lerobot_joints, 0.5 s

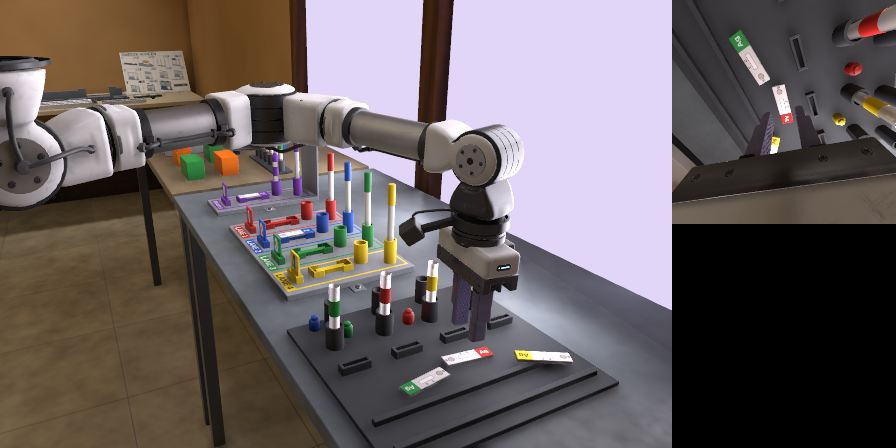R joints -6 91 92 92 88 89 -64, 665 -349 862, -1 1 -100, 36 93 0, 31. Torso joints 609. Base. Camera 147 -703 1239, 60 72 -36, 77 -64 -1
{"j1.pos": -6.4, "j2.pos": 91.3, "j3.pos": 91.7, "j4.pos": 91.7, "j5.pos": 88.3, "j6.pos": 88.7, "j7.pos": -63.9, "grip.pos": 28, "t1.pos": 608.6, "forward.pos": 0.0, "left.pos": 0.0, "turn_left.pos": 0.0}

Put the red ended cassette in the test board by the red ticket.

{"j1.pos": -6.6, "j2.pos": 90.0, "j3.pos": 92.8, "j4.pos": 91.9, "j5.pos": 89.7, "j6.pos": 87.0, "j7.pos": -64.5, "grip.pos": 28, "t1.pos": 608.6, "forward.pos": -0.1, "left.pos": 0.0, "turn_left.pos": 0.0}
